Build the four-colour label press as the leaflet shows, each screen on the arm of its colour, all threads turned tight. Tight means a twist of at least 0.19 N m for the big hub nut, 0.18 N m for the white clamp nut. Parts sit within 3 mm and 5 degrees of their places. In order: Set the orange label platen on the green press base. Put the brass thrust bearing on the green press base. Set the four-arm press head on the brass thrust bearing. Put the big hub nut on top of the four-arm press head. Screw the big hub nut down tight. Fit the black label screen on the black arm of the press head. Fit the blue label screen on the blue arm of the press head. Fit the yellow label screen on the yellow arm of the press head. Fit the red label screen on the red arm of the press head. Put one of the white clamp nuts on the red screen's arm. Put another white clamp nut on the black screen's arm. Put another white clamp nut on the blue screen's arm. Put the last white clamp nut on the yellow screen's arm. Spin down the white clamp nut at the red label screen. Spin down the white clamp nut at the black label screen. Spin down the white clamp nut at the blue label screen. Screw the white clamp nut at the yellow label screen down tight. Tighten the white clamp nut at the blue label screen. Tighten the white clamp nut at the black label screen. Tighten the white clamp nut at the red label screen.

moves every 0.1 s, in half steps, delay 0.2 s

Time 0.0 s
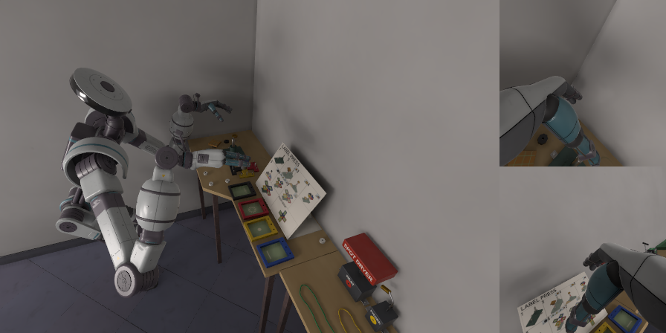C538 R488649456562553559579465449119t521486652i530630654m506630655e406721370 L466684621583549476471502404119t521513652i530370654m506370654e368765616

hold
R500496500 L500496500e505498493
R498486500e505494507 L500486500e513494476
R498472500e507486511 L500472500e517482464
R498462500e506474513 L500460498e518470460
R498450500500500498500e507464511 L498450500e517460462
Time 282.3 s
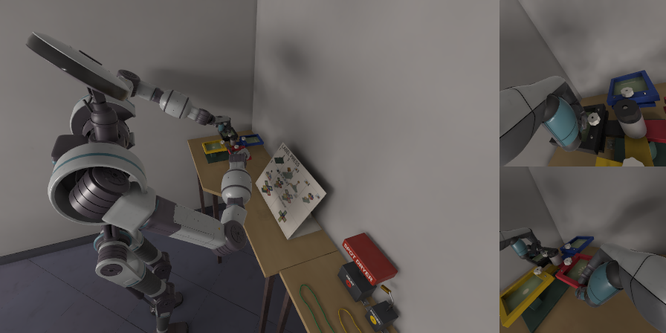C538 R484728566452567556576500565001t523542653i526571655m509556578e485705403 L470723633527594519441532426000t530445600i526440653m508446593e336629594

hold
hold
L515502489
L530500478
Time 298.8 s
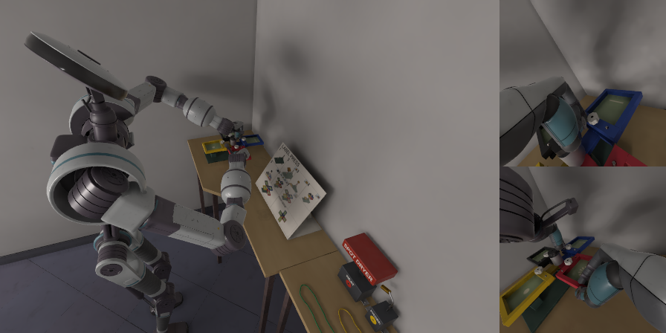C538 R483728566452567557576500565001t523542653i526570655m509556578e485705403 L493723619517594529478533408000t530446600i526440654m508446593e373637596

L522500469
L508500458
L489502452
L472502456
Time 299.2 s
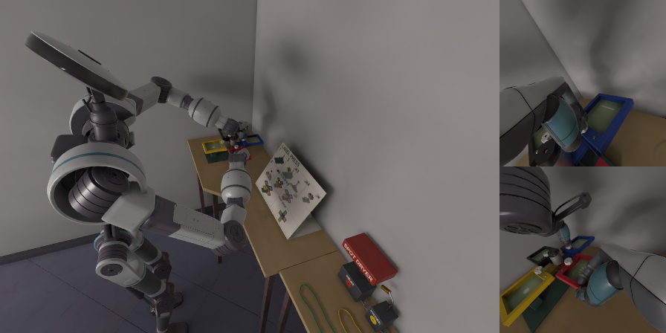C538 R483728566452567556576500565001t523541653i526570655m509556578e485705403 L499722615517594529478533408000t530446600i526439654m508446593e379638595

L459502483
L454502513
L455500527
L461500532i499497501
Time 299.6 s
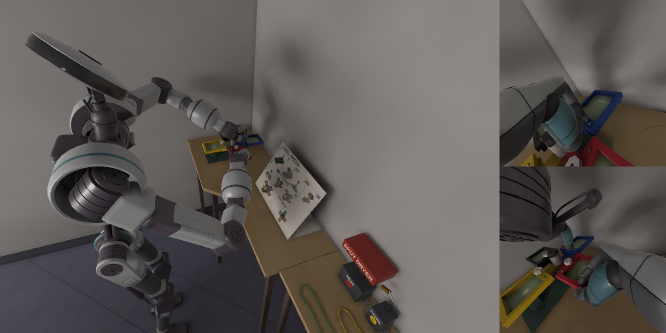C538 R484728566451567557576500565001t523542653i526570655m509556578e485705403 L494723609517594530478533408000t530446600i526441653m508446593e374638596

L484502539i499497501e480490504
L508502542e504492501
L525500541
L528498535
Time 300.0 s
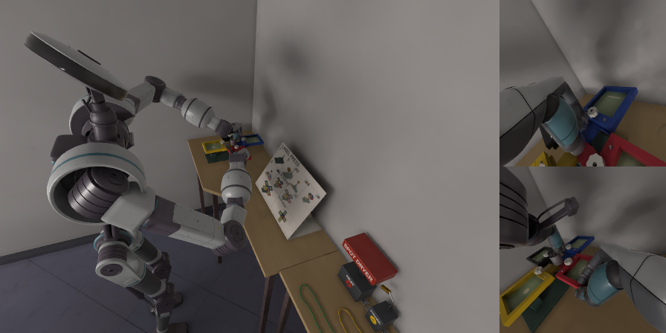C538 R483728566452567556576500565001t523542653i526570655m509556578e485705403 L489723615517594530478533408000t530446600i526440654m508446593e370636596

L532502512
L533502490
L538500475
L538500475
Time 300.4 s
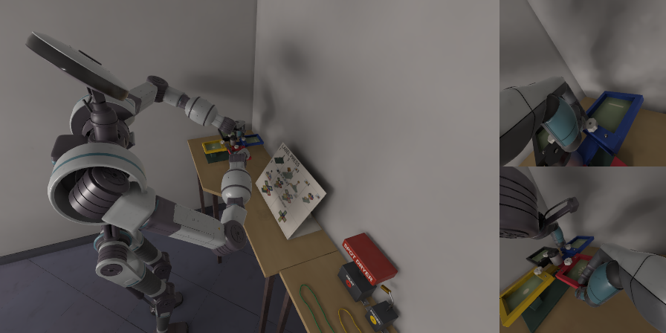C538 R483728566452567556576500565001t523542653i526570655m509556578e485705403 L495723620517594529478532408000t530446600i526440654m508446593e375637596

L525502484
hold
L499500501
hold
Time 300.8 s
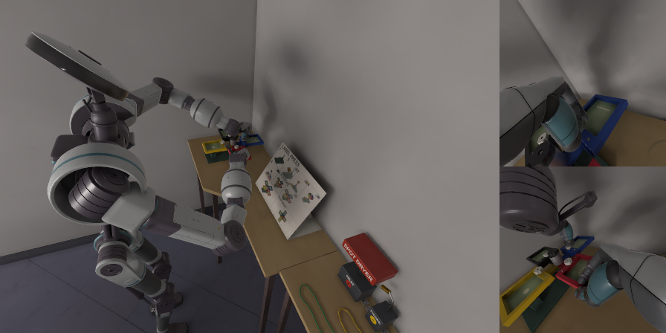C538 R484728566451567557576500565001t523542653i526570655m509556578e485705403 L501723616516594530478533408000t530446600i526440654m508446593e380638595

hold
hold
L489500485
L478500470e490494502
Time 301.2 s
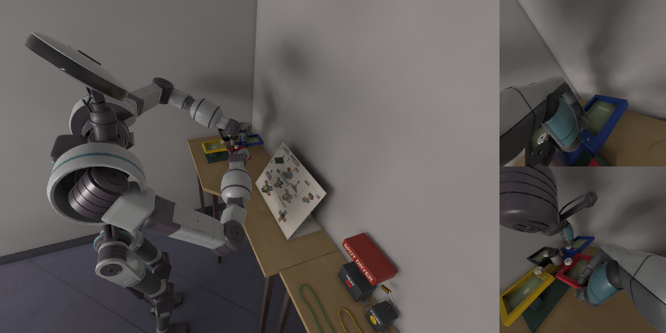C538 R483728566452567557576500565001t523542653i526570655m509556578e485705403 L501723616517594530478533408000t530446600i526440654m508446593e380638595

L472500459
L471500463
L461502487i500502499
L455502514
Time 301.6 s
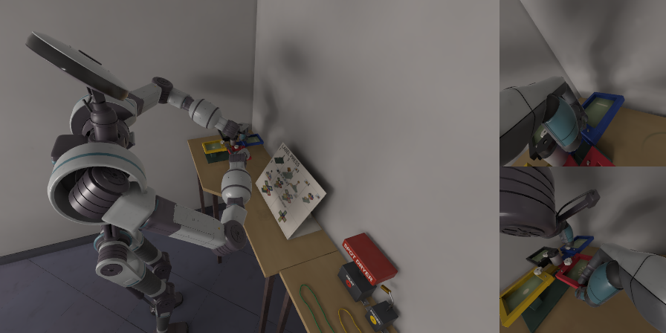C538 R484728566451567557576500565001t523542653i526570655m509556578e485705403 L499723610517594530478533408000t530446600i526439654m508446593e378638595

L456500528
L462500531
L485500538
L511502539i500498501
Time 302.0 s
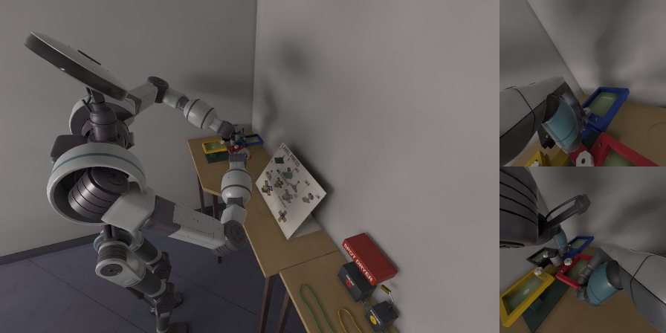C538 R483728566452567557576500565001t523542653i526570655m509556578e485705403 L490723612517594530478533408000t529447600i526442653m508446593e370637596

L527502542e518494500
L529500537
L533498514
L535498491
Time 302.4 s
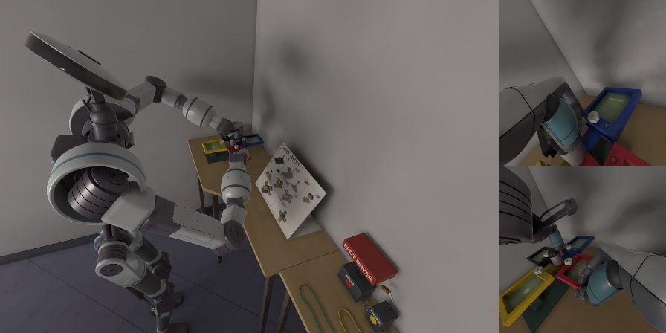C538 R483728566451567556576500565001t523542653i526570655m509556578e485706403 L492723620517594529478533408000t530446600i526441654m508446593e372636596

L540502476
L535502472
L515500468
L489500464
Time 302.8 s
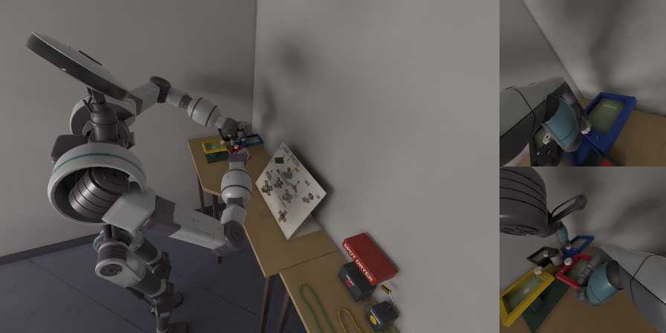C538 R483728566452567556576500565001t523542653i526570655m509556578e485706403 L500723617517594529478533408000t530446600i526440654m508446593e379638595

L472500462
L470502465i500501500e485494502
L462502488
L458500514
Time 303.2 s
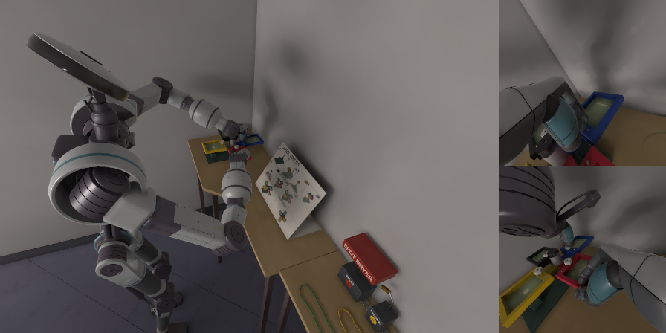C538 R484728566451567557576500565001t523542653i526570655m509556578e485705403 L498723610517594530478533408000t530446600i526439654m508446593e378638595

L455502527
L461502532i499499500
L485502538
L511502539i500498501
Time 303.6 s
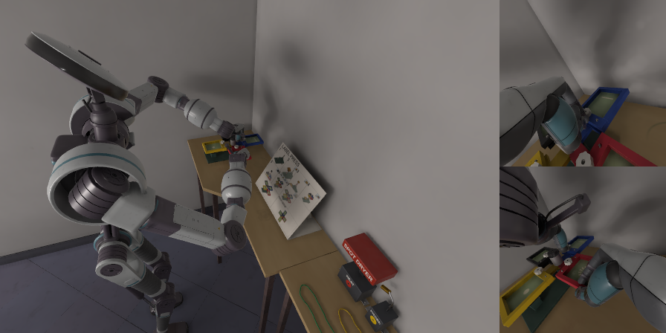C538 R484728566451567557576500565001t523542653i526570655m509556578e485705403 L490723611517594530478533408000t530446600i526443653m508446593e370637596

Rt499529488 L526500540
L526498537
L520482526i500501500
L512470513e504484501
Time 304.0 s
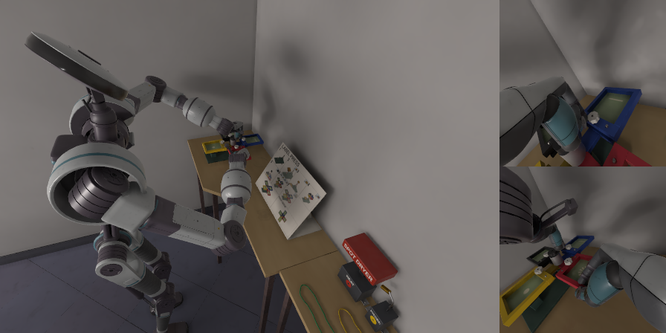C538 R484728566452567557576500565001t523542653i526570655m509556578e485705403 L492723620516594529478533408000t530445600i526441654m508446593e372637596

L507474504
hold
L500502500
hold
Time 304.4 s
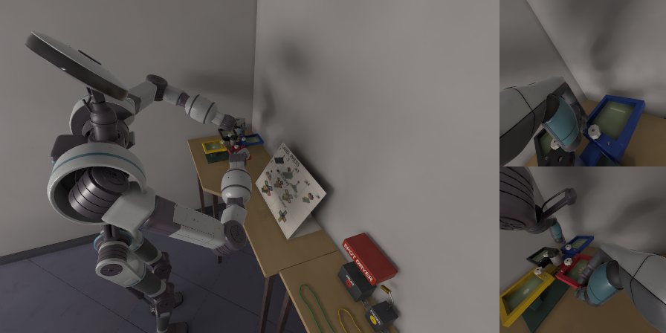C538 R483728566452567557576500565001t523542653i526570655m509556578e485705403 L494718622517594529478533408000t530446600i526440654m508446593e372635596

hold
hold
L494478498499496499500
L488454495497494497500
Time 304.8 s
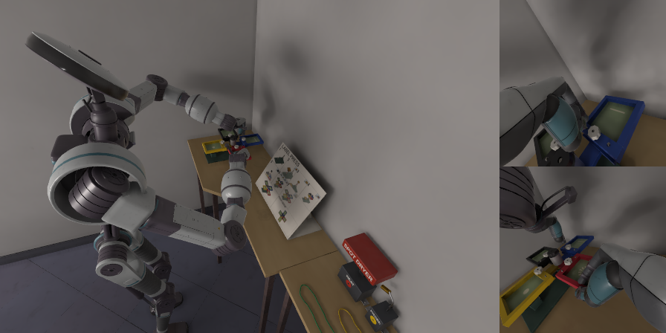C538 R484728566452567557576500565001t523542653i526570655m509556578e485705403 L494718622517594530478533408000t530446600i526440654m508446593e372635596

L471434488497490495500
L452432479494488492500
L433442467492486491500
L418458459492486491500
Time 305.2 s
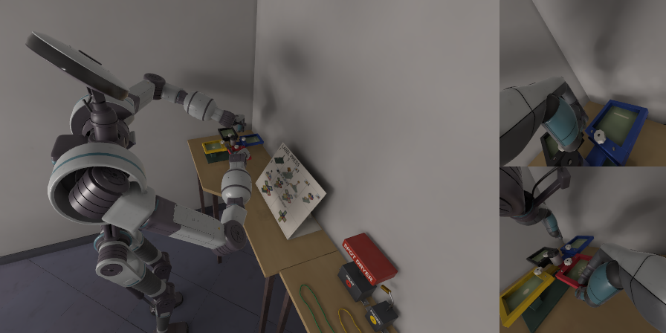C538 R484728566451567557576500565001t523542653i526570655m509556578e485705403 L490709620518594529484532407000t530446600i526440654m508446593e365632597

L411480456494486492500e432484498
L410494454496484496500
L412510451499484501500
L416530452500482508500
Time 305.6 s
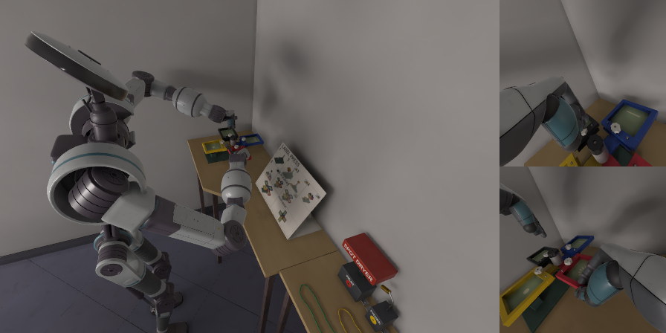C538 R483728566452567557576500565001t523542653i526570655m509556578e485705403 L474701611522594527495528404000t530446600i526440654m508446593e351629596

L427552459502482513500
L441564467505482515500
L463568478505484515500
L484558488505488512500e546516503
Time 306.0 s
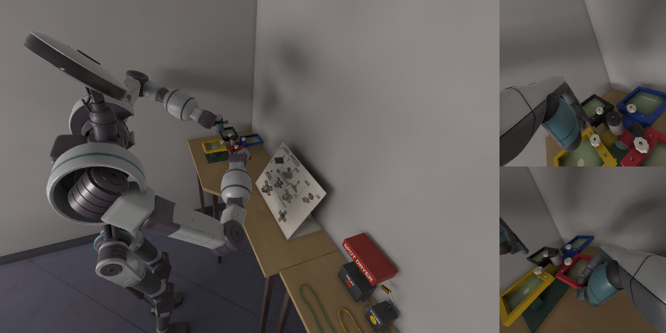C538 R483728566452567557576500565001t523542653i526570655m509556578e485705403 L457708602514594530505529405000t530446600i526440654m508446593e349631596

L496538496502492507500
hold
hold
hold
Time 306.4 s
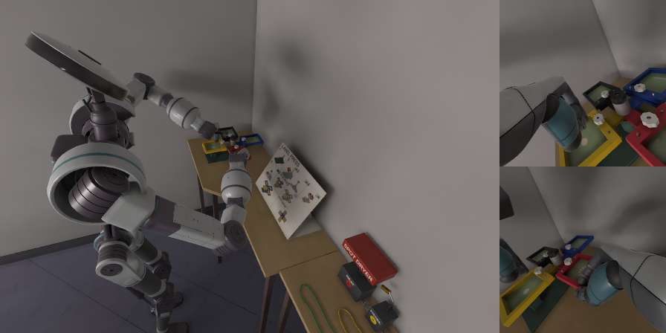C538 R484728566451567557576500565001t523542653i526570655m509556578e485705403 L454717600506594533511532406000t530446600i526440654m508446593e355634596

hold
L500502500
hold
hold
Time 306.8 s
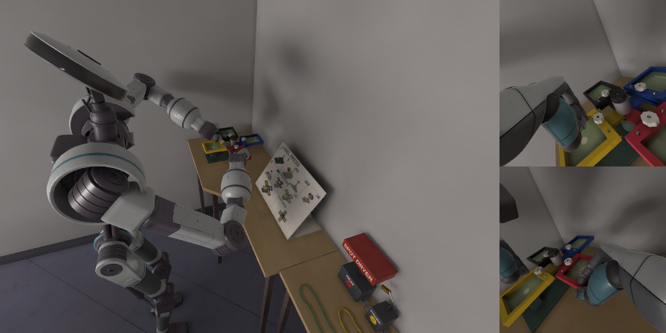C538 R483728566452567557576500565001t523542653i526570655m509556578e485705403 L454717600505594533511532406000t530446600i526440654m508446593e355634596

L500512500
L500524500
L500528500
L502524504
